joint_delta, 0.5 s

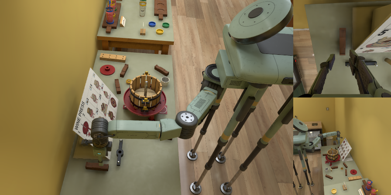R joints -65 100 92 60 80 92 7, 771 371 116, 3 0 -100, -4 -100 0, 42. Torso joints 617. Base. Camera 611 920 1180, -3 -67 -74, -100 -3 6

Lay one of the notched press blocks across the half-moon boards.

R492486508515508483494500 B500500500
